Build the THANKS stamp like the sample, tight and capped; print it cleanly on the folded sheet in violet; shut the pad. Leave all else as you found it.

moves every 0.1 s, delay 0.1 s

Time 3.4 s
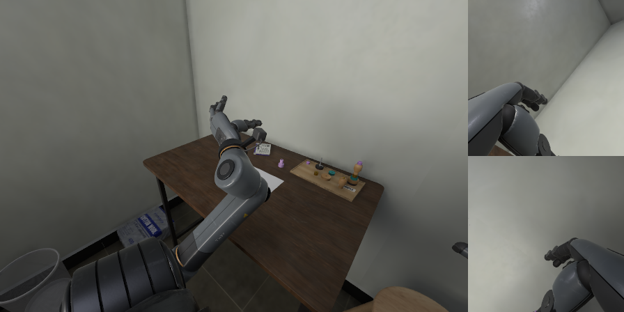C530 R595561295492491599600493507096t517487622i529606624m506607625r482607621e552631186 L503542382546495588583537459096t517513622i529394624m506393625r482393621e452624305 E555530

hold
Lm500502500
Lm500519499r501511502
Lm500544486r504542495
Li500501500m500555464r505563468
Lm500541457r504551450
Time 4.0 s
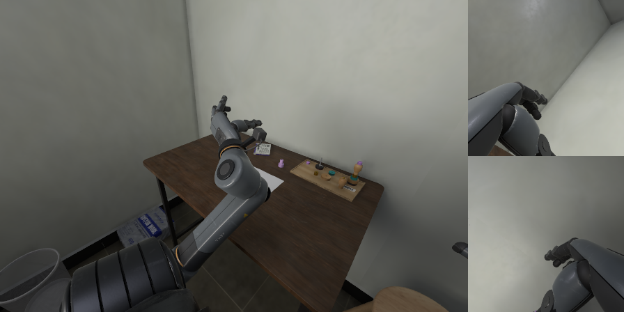C530 R595561295492491599600493507096t517487622i529606624m506607625r482607621e552631186 L503542382546495588583537459086t517513622i529394624m506427617r485423620e452624305 E555530

Lm500518469r501523457
hold
Lm500501494r500501493
Lm500500496r500500495
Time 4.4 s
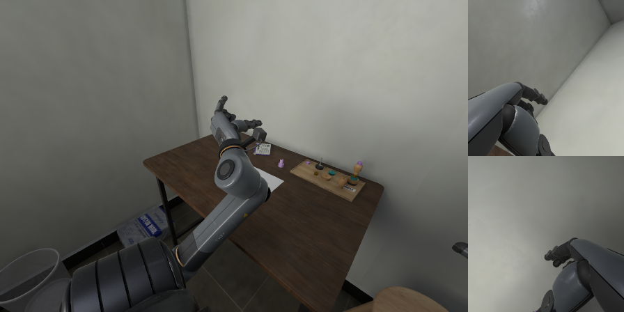C530 R595561295492491599600493507096t517487622i529606624m506607625r482607621e552631186 L503542382546495588583537459071t517513622i529395624m506456579r487460571e452624305 E555530

Rm500498500
Rm500481499r501490501
Rm500456486r504458495
Ri500499500m500445464r505437468
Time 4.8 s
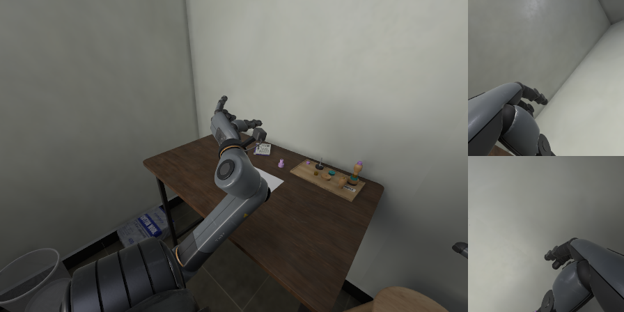C530 R595561295492491599600493507096t517487622i529606624m506594624r483600622e552631186 L503542382546495588583537459071t517513622i529395624m506456575r487460567e452624305 E555530

Rm500459457r504449449
Rm500482469r501477454
hold
Rm500499494
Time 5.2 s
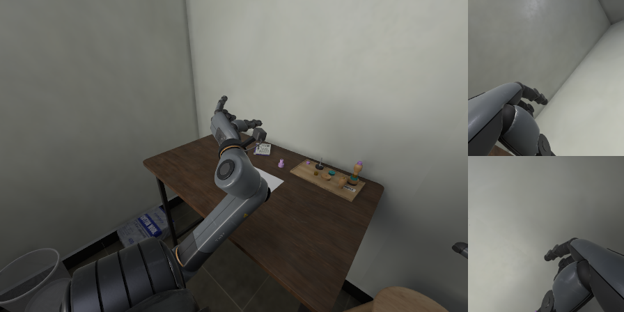C530 R595561295492491599600493507071t517487622i529605624m506544580r487540571e552631186 L503542382546495588583537459071t517513622i529395624m506456575r487460567e452624305 E555530

Rm500500496r500500497
R500497500m500500497 L500497500
R500491500e500491500 L500491500e500491500
R500482500e499482499 L500483500e499482499
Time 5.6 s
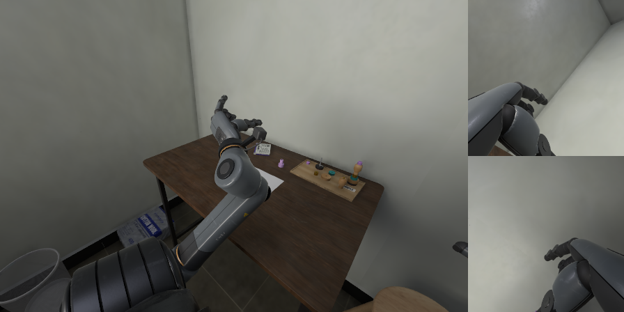C530 R595561295492491599600493507071t517487622i529605624m506544575r487540567e552631186 L503541382546495588583537459071t517513622i529395624m506456575r487460567e452624305 E555530

R500476499e500477500 L500476499e500477500
R500473499e503477503 L500473499e503477504
R500475500e503478503 L500475500e503478504
R500478501e501479501 L500479501e501479501
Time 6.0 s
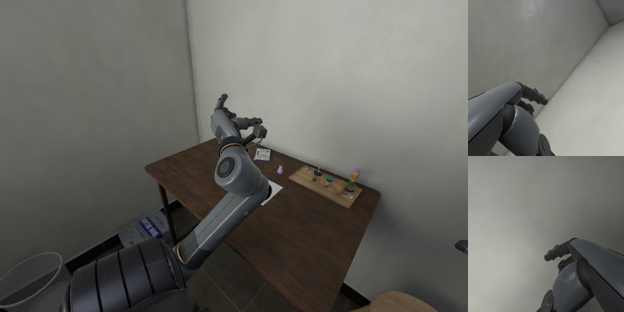C530 R595560295492491599600493507071t517487622i529605624m506544575r487540566e553632187 L503540382546495588583537459071t517513622i529395624m506456575r487460567e453624306 E555530

R500481500e499480499 L500481500e499480498
R500486499e495480496 L500485499e496481494
R500494500e495488495 Le496488494
hold
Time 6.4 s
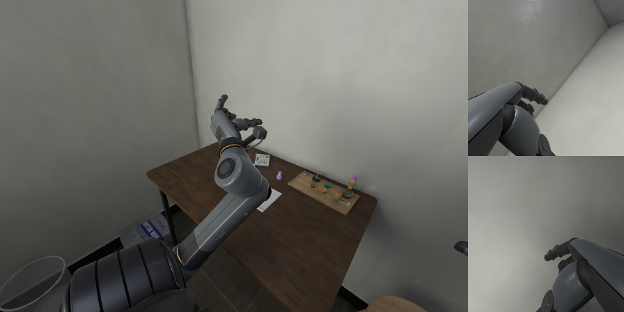C530 R595561295492491599600493507071t517487622i529605624m506544575r487540566e553632186 L503541382546495588583537459071t517513622i529395624m506456575r487460567e452624306 E555530

R500500500
L500499501
hold
hold
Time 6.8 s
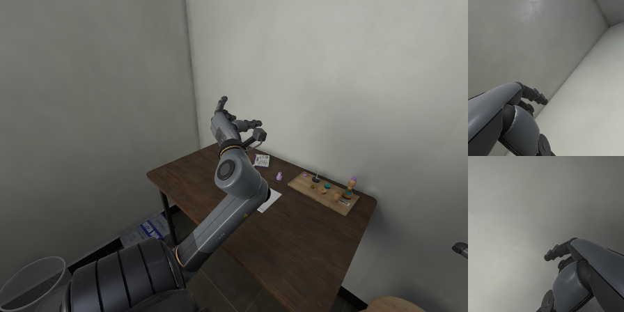C530 R595561295492491599600493507071t517487622i529605624m506544575r487540566e552631185 L503542382546495588583537459071t517513622i529395624m506456575r487460567e452624305 E555530

B497500506
B493500517
B487500531
R497499500 L496499499 B482499543
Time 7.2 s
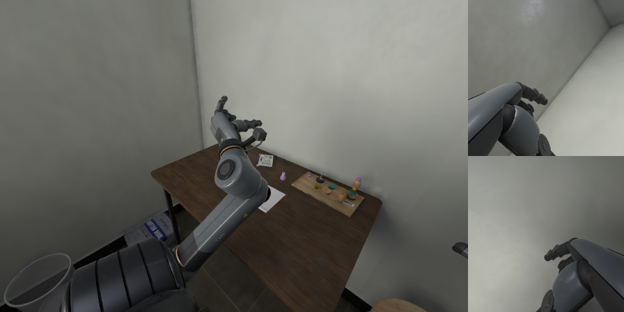C530 R595562295492491599600494507071t517487622i529605624m506544575r487540566e552631185 L503542382546495589583537459071t517513622i529395624m506456575r487460567e453624305 E555530

B478499553
B474498561
R500500500 B471498568
R499499500 L498499499 B468498573
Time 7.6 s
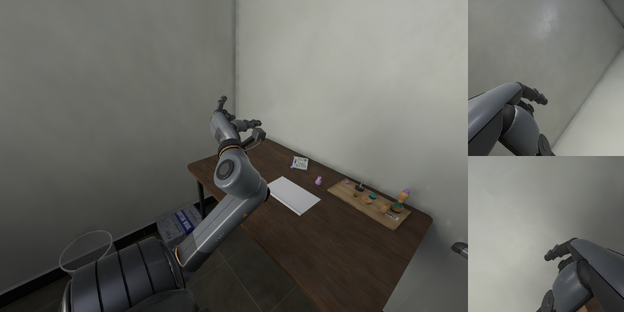C530 R595562295492491599600493507071t517487622i529605624m506544575r487540566e552631185 L503542382546495588583537459071t517513622i529395624m506456575r487460567e455624306 E555530

B467498576
B466497578
B467497578
B468498574
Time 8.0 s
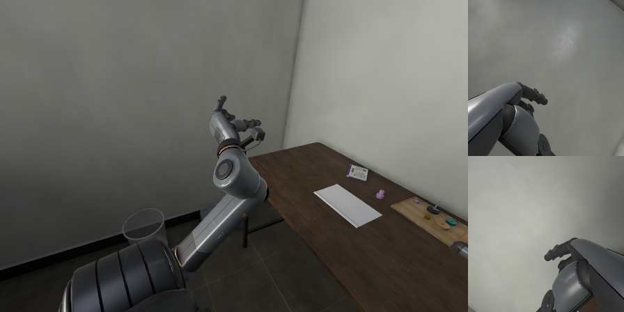C530 R595561295492491599600493507071t517487622i529605624m506544575r487540566e552631185 L502542382546495588583537459071t517513622i529395624m506456575r487460567e456624307 E555530

B469498568
B472498563
L501500499 B476498556
B480499545
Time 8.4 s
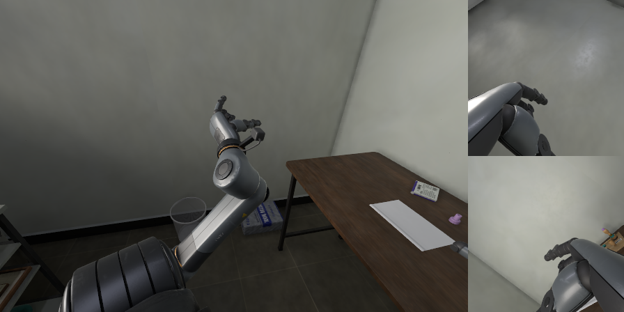C530 R595561295492491599600493507071t517487622i529605624m506544575r487540566e553631186 L503542382546494588583537459071t517513622i529395624m506456575r487460567e455624306 E555530

B485499534
R502501499 L503500500 B490499523
B495499512
R502501499 L503500501 B503499506
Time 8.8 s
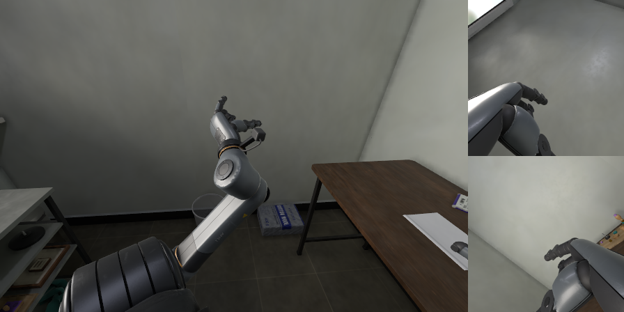C530 R595561295492491599600493507071t517487622i529605624m506544575r487540566e552631186 L503542382547495588583537458071t517513622i529395624m506456575r487460567e453624305 E555530

B515500510
B527500522
R503501503 B539501535
R501501504 L501502503 B549502543
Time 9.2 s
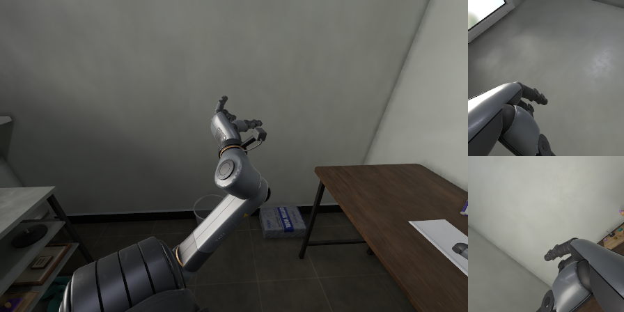C530 R595561295492491599600493507071t517487622i529605624m506544575r487540566e550631184 L503542383546494588583537459071t517513622i529395624m506456575r487460567e452624305 E555530

L500501502 B557502548
B562503550
B564503551
B564503551
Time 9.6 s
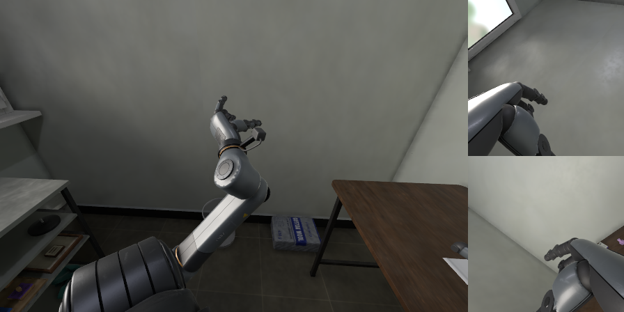C530 R595562295492491599600493507071t517487622i529605624m506544575r487540566e548631183 L503542382546495588583537459071t517513622i529395624m506456575r487460567e451624304 E555530

B560503547
B555503544
B547502537
R499499499 B536502527
